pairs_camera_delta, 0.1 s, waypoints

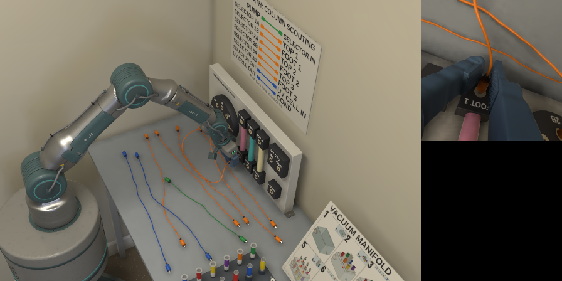R 79 79 1954, 25 57 79, -59 -56 59, 12. Base. Camera 1451, 0 -73 -69

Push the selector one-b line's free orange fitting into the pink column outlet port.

position x=+0 y=-2 z=+0 rotation rx=-0.8 ry=+0.7 rz=+1.4 grip=-12 | base forward=+0 left=+1 turn_left=+0.0
